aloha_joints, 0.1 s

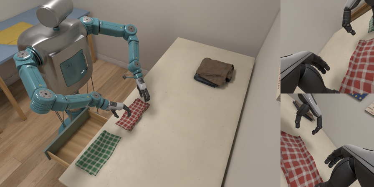R joints 93 31 -121 104 6 -40 96, 541 -60 869, 27 13 -95, 81 50 30, 56, tips 15 11 125, 21 83 125, 4 83 126. L joints 79 44 -101 97 20 -27 64, 578 138 866, 27 -13 -95, -81 50 -30, 57, tips 15 -11 124, 21 -83 126, 4 -83 125. Torso joints 311. Base. Camera 1034 -691 1852, -36 61 -71, 86 51 0
[1.380, 0.768, -1.767, 1.689, 0.349, -0.479, 1.124, 0.59, 0.015, -0.011, 0.124, 0.021, -0.083, 0.126, 0.004, -0.083, 0.125, 1.617, 0.538, -2.115, 1.809, 0.112, -0.690, 1.671, 0.59, 0.015, 0.011, 0.125, 0.021, 0.083, 0.125, 0.004, 0.083, 0.126, 0.311, 0.000, 0.000, 0.000]

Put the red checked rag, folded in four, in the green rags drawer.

[1.616, 0.718, -2.033, 1.622, 0.675, -0.266, 0.924, 0.60, 0.015, -0.010, 0.124, 0.021, -0.083, 0.125, 0.004, -0.083, 0.125, 1.731, 0.529, -2.204, 1.807, 0.216, -0.504, 1.592, 0.59, 0.015, 0.011, 0.125, 0.021, 0.083, 0.125, 0.004, 0.083, 0.126, 0.310, 0.000, 0.000, 0.000]
